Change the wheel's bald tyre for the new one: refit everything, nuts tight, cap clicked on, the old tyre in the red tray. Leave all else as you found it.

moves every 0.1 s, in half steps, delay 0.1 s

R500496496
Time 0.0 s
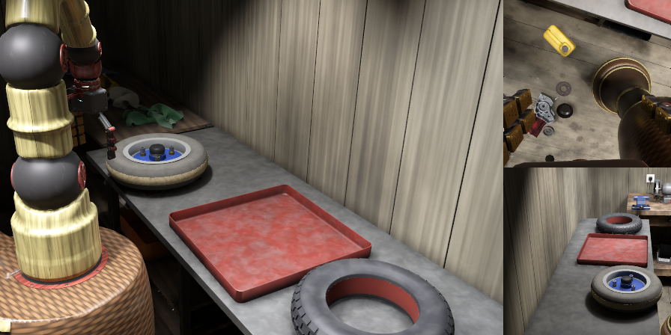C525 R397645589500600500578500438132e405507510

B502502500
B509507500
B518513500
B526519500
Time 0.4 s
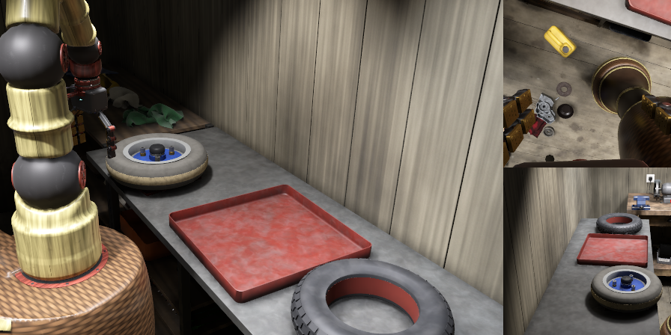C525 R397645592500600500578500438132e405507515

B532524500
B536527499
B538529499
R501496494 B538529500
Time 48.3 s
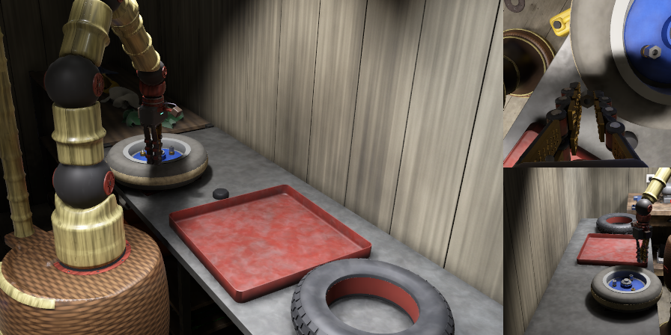C525 R430674640500600501549499587016e416536559

R525516443498568499500
R519532458498558499500
R511548474498556499500
R507562485500560500500
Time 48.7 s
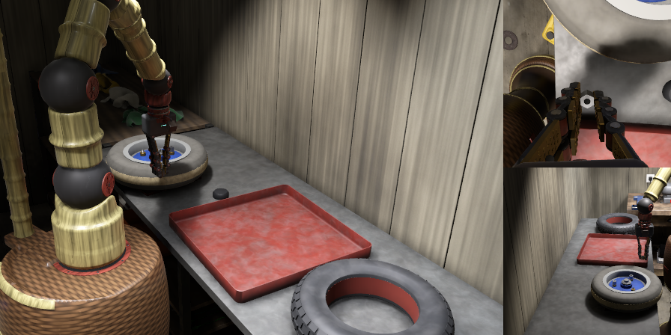C525 R435679629500600500585500553016e417536558

R502580492500566500500
R501590494501570498500
R499580497501558498500
R499560497503540499500
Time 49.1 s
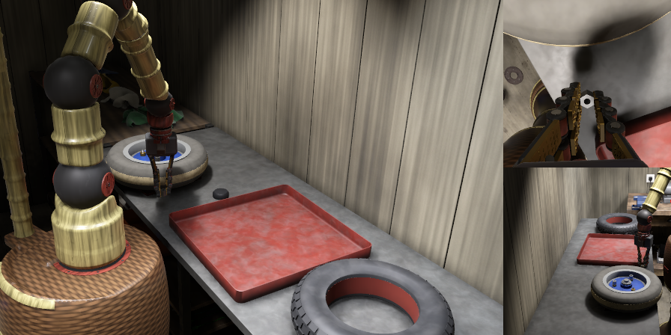C525 R435697628500600499600500506016e420544570

R499540497503520499500
R500524496
R500510496
R500504496500500500500
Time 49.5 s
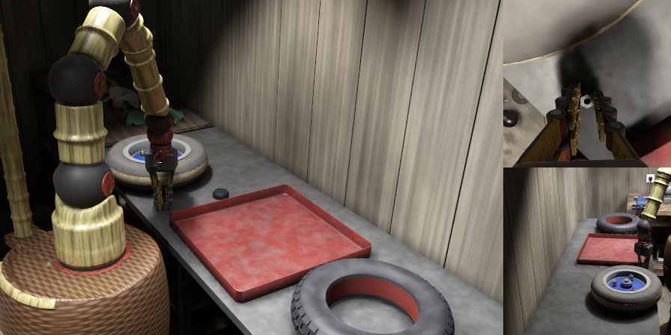C525 R435705628500600500600500493016e421547574

hold
hold
R501498498
hold
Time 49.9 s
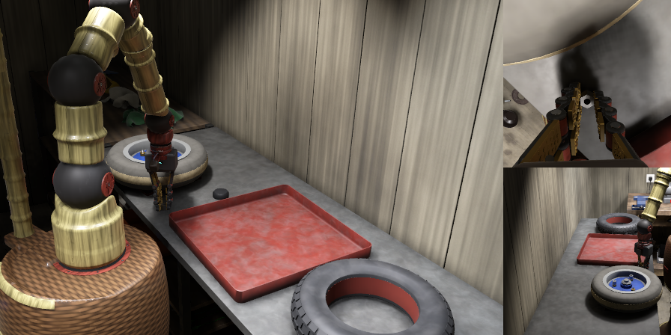C525 R435705628500600500600500493016e421547574

hold
hold
R499496497
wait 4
R502496497500500500511
hold
hold
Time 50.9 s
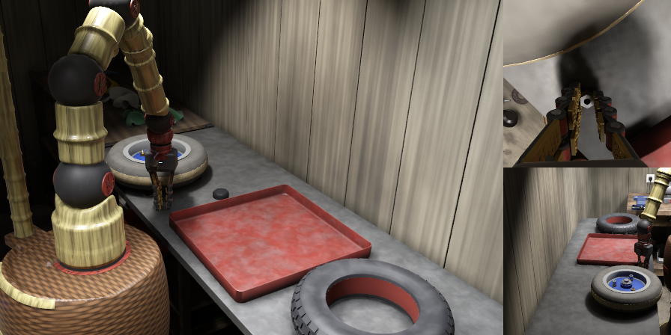C525 R435705628501600500600499493016e421547574

R499498497
hold
hold
hold
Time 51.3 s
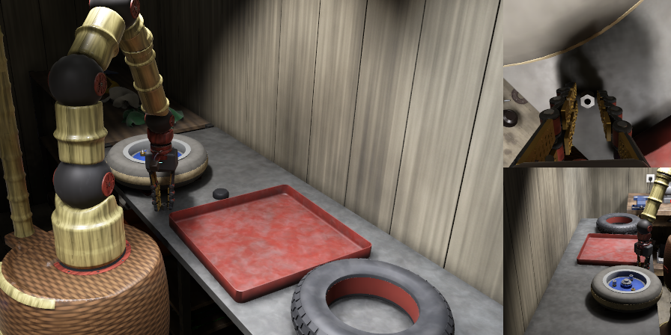C525 R435705628501600500600499493027e421547574

hold
R500482496
R500464496502502501500
R500436496502512501500
R499414497500524500500
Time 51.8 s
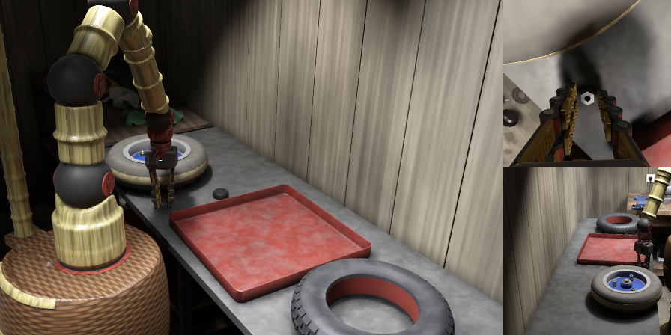C525 R435700628500600500600500491027e420543568

R500410500500538500500
R499420502499548502500
R497434510499550502500
R495446520500548500500
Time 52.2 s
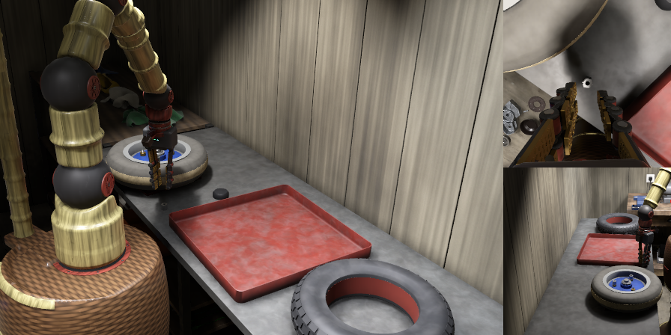C525 R435683629500600500593500463027e417536558

R492460528498548499500
R491468539500550500500
R486480550500558500500
R483488562500568500500
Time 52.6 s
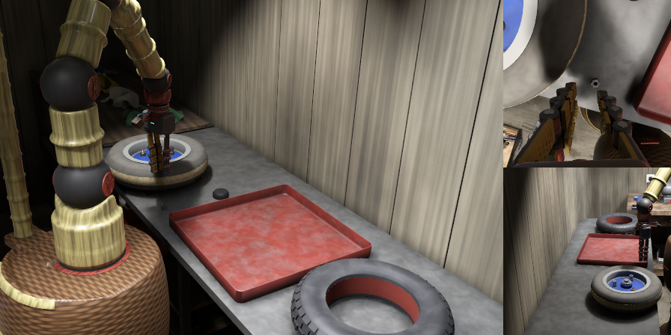C525 R433675636501600500573500431027e416536560

R481494577500582500500
R478496590502592501500
R476498598502594501500
R474496597502590501500
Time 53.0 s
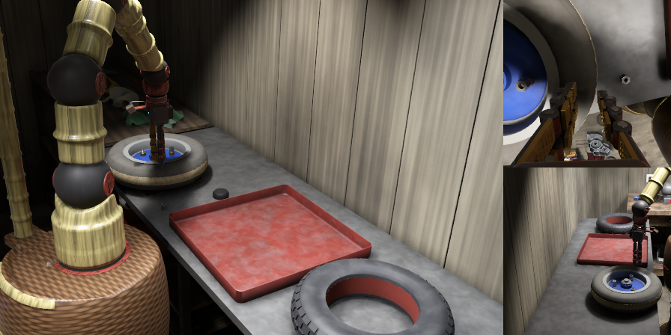C525 R429675655501600499518499402027e416542575

R477498584502574501500
R483500567503554499500
R491510539503530499500
R496518514504512500500
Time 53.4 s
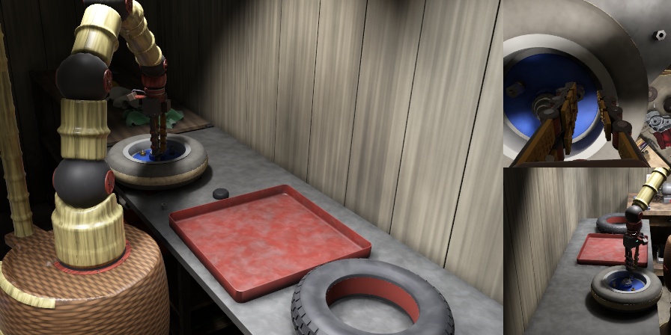C525 R425676672501600499470499405027e415548586

R500512500
R500502496502500501500
hold
hold
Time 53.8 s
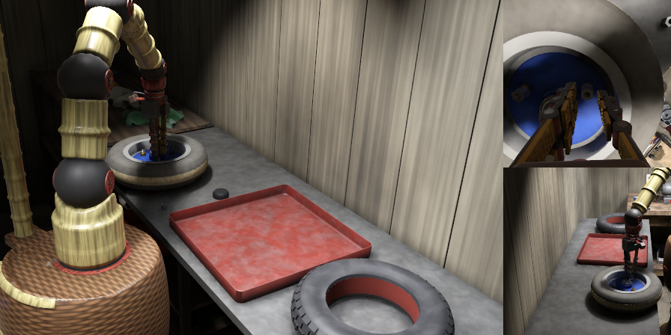C525 R424678673500600500467500406027e415548587

R503508499
R504520498
R505524496
R502520497
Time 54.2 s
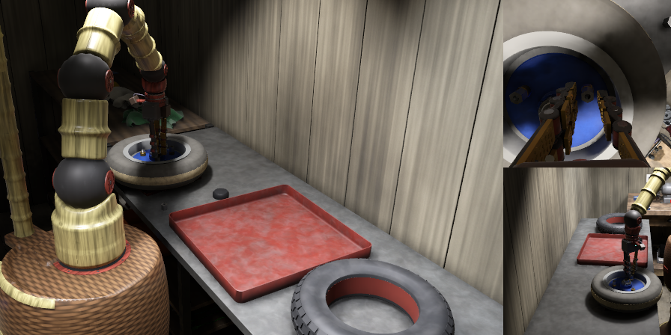C525 R425682673500600500467500406027e416550589

hold
R499500497
hold
R502496497500500500473
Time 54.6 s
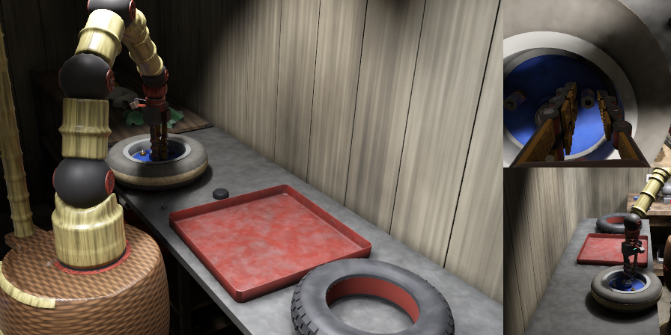C525 R425684673500600500467500406027e416551589

hold
hold
R499496497
hold
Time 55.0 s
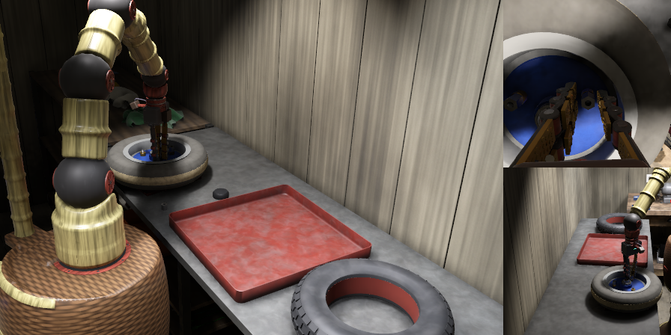C525 R425684673500600499467499406022e416551589

hold
hold
hold
hold
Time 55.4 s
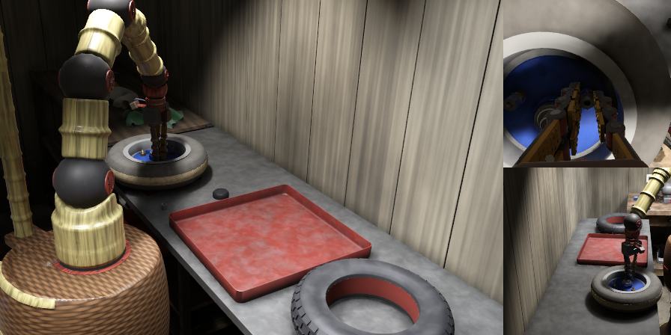C525 R425684673500600499467499406016e416551589

hold
R500496500502454501500
R501496503502406501500
R501496503500386500500
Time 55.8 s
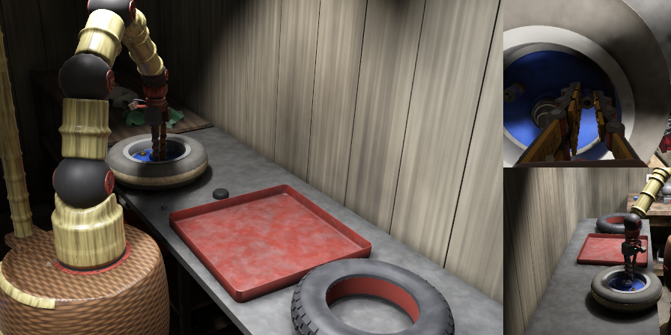C525 R425684673500600499500499400016e416551590

R499496502503386499500
R499496502502386501500
R499496502500386500500
R497496501500386500500
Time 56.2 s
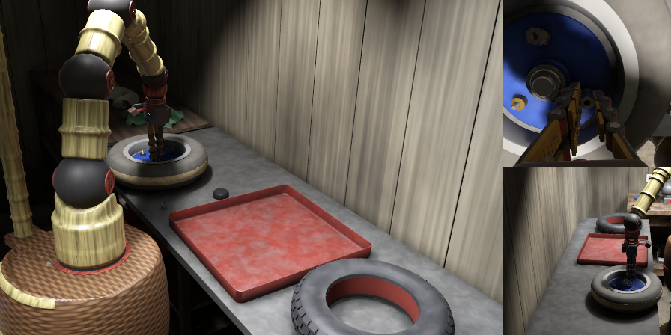C525 R425684674500600499575499433016e416551590

R497496501502386501500
R497496501502386501500
R496496500502386501500
R497496498502386501500
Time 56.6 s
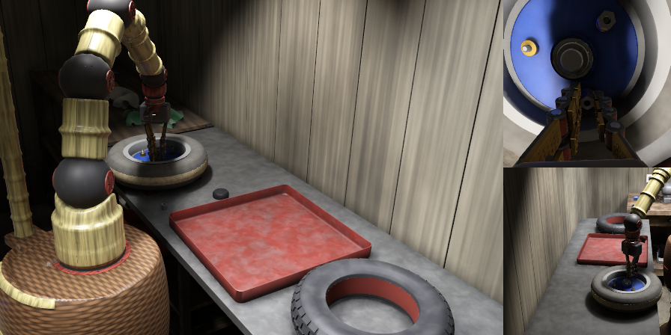C525 R424684674500600499599500511016e416551590

R497496498502386501500
R497496498500386500500
R498496496500386500500
R498496496502386501500
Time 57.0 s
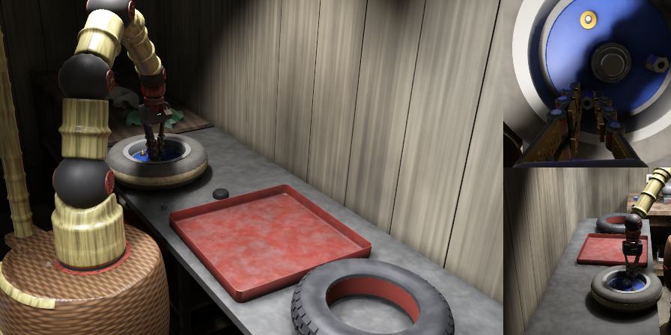C525 R424684674501600499558500582016e415551590

R498496496502386501500
R500496496500386500500
R500496496500386500500
R500496496500386500500
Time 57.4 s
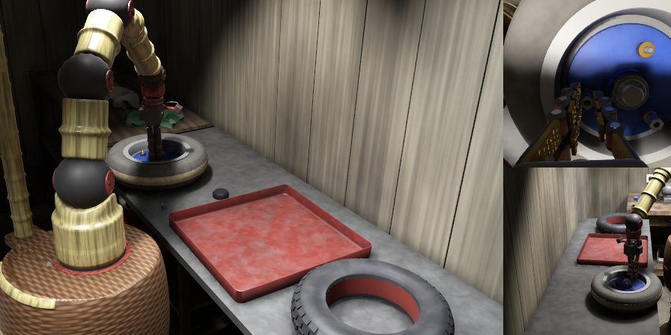C525 R423684673500600500477500597016e415551589

R502496497500386500500
R502496497500386500500
R502496497500394500510
R501496498500434500509
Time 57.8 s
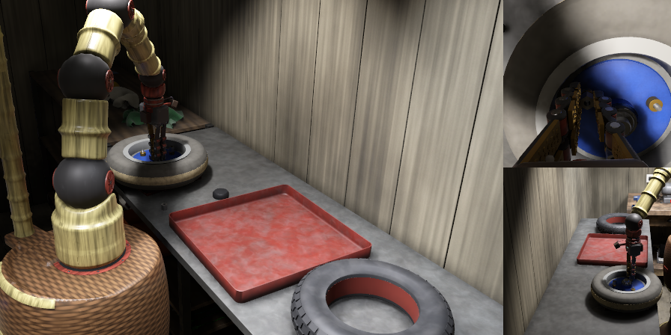C525 R424684673500600500413500549016e415551589

R501496498500476500500
hold
R500496496
hold
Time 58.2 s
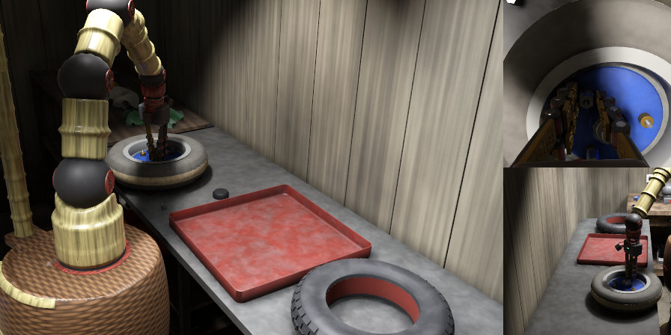C525 R424684673500600500408500540025e415551589

R500496496500508500500
R501496498500548500500
R502498501500590500500
R502498501500612500500
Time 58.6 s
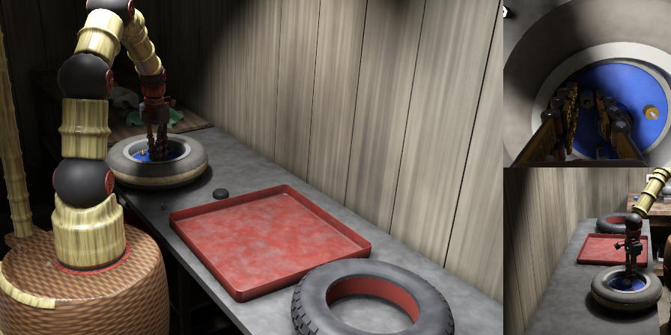C525 R424684673500600499427501569025e415551589

R502498501500616500500
R501496498502616501500
R500496496500616500500
R500496496500618500500
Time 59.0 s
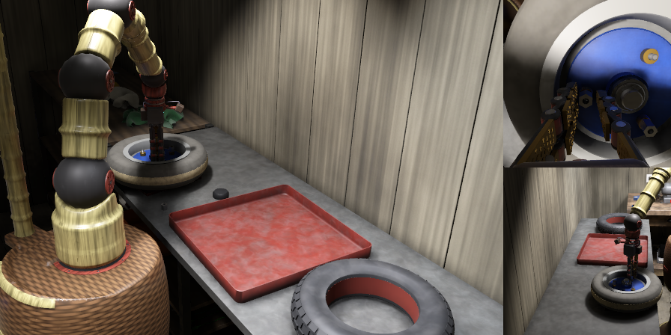C525 R424684674500600500506500600025e416551589

R501496498501618498500
R499496497500616500500
R499496497500616500500
R501496498500616500500
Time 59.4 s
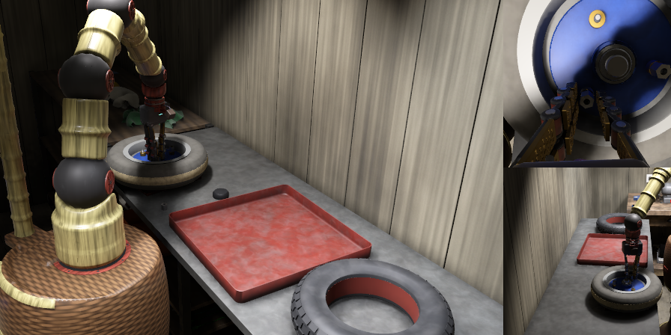C525 R424684674500600500580500560025e416551589

R500496496500616500500
R500496496500618500500
R500496496500618500500
R501496498500616500500
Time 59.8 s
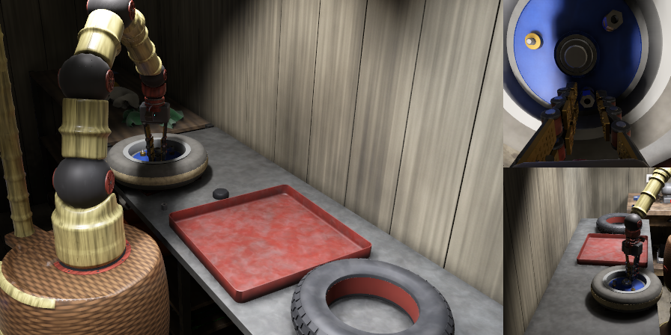C525 R424684674500600500597500477025e416551589

R501498498500616500500
R499498497500616500500
R501496498501616498500
R501496498500618500500
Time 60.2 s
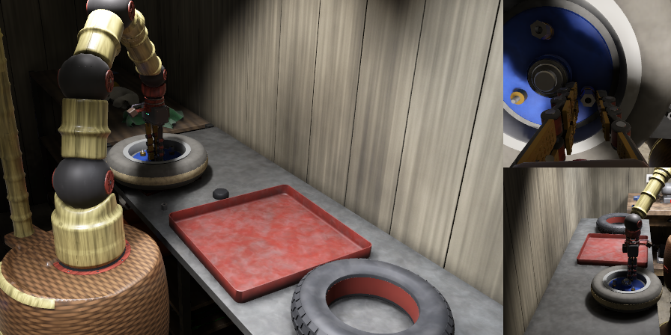C525 R424684674500600499545499411025e416551589

R500496496502618501500
R500496496502616501500
R500496496500616500500
R499496497500616500500
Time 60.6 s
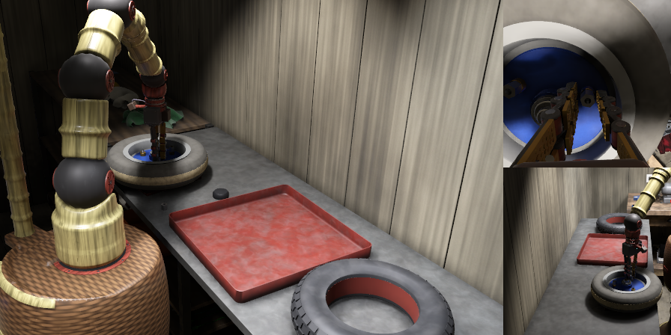C525 R424684674500600500460500408025e416551589

R499496497500608500475
R499496497500568500500
R501496498500526500500
hold
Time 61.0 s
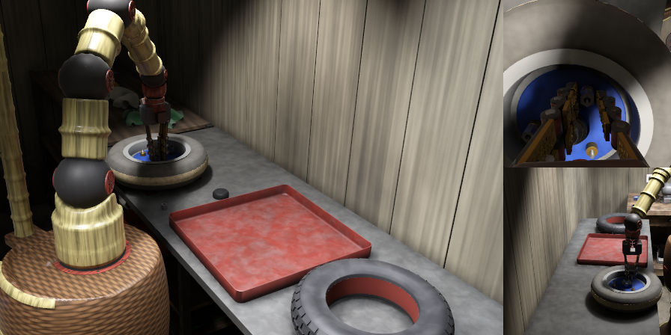C525 R424684674500600500420500440022e416551589

hold
hold
hold
hold
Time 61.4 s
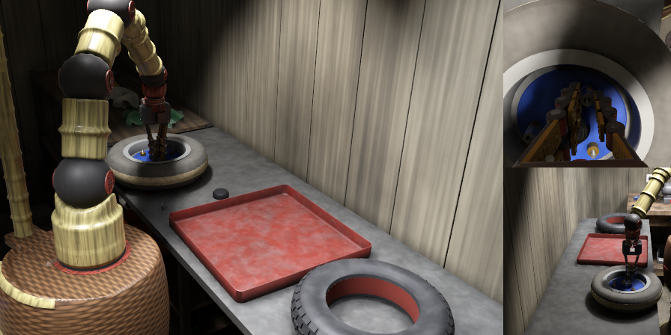C525 R424684674500600499420499441016e416551589

hold
hold
R502496497501452498500
R502496497501402498500
R501496498500384500500
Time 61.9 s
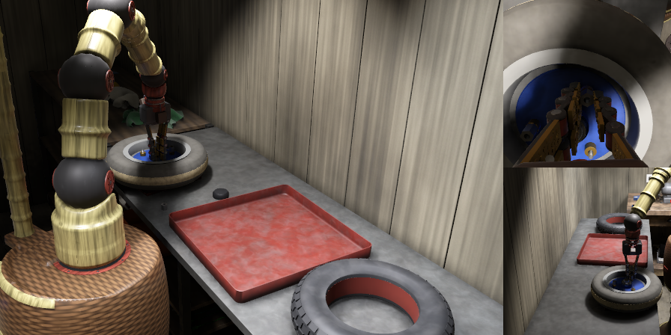C525 R424684674500600500436500423016e416551589

R501496498500382500500
R501496498502382501500
R503496499502382501500
R503496499500382500500
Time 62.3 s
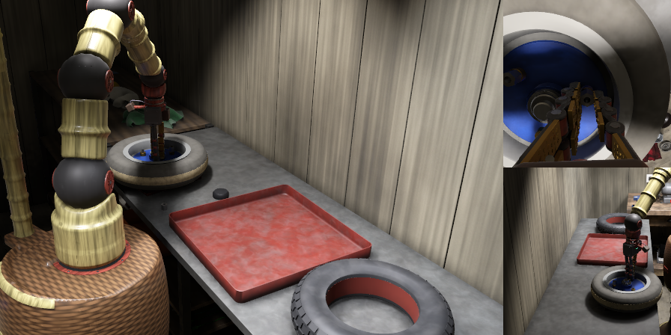C525 R424684673500600500517500402016e416551589

R503496499501382498500
R502496501500382500500
R502496501500382500500
R502496501502382501500
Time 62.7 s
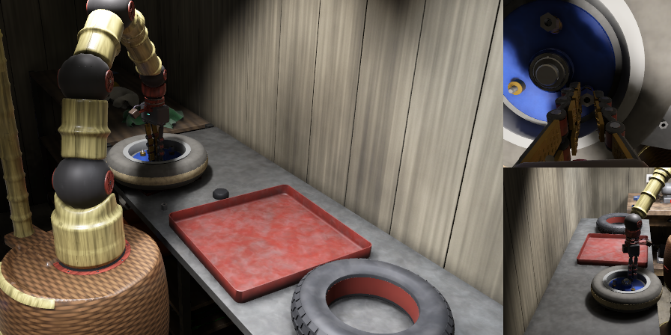C525 R424684673500600499587499450016e416551590

R502496501503382499500
R500496500502382501500
R499496502502382501500
R499496502502382501500
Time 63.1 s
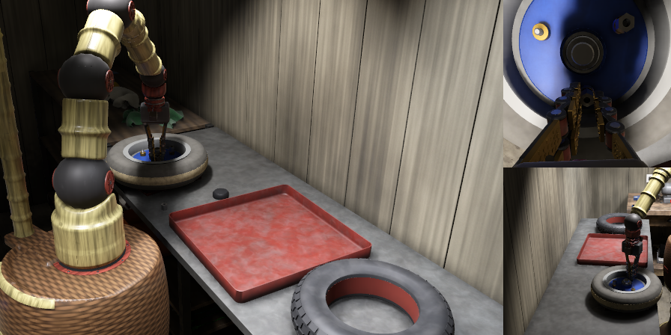C525 R424684673500600499594500534016e416551589

R499496502502380501500
R497496501502380501500
R497496501502382501500
R498496499502382501500
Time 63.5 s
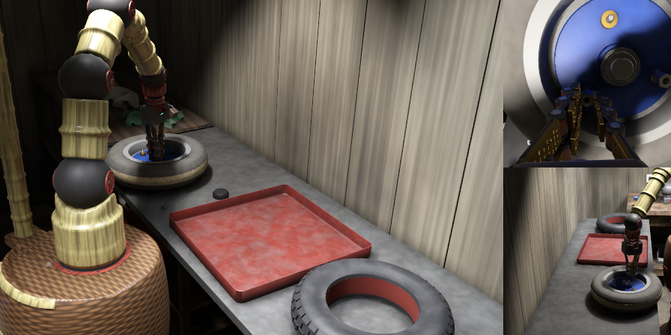C525 R425684673501600499534500594016e415551589

R498496499502382501500
R498496499501382503500
R498496499499382502500
R498496499500382500500
